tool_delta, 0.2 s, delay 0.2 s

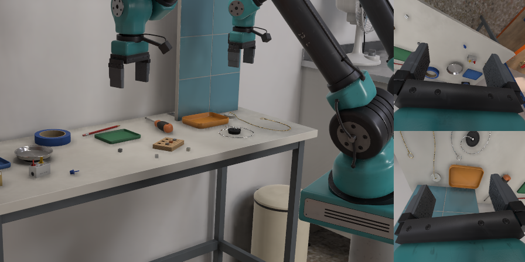R 165 380 2214, 0 100 0, -53 0 -85, 94. L -161 345 1670, 0 100 0, -53 0 -85, 94. Camera 622, 1 27 96, 100 -4 0

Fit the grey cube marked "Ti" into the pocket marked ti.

L498492505500500499458
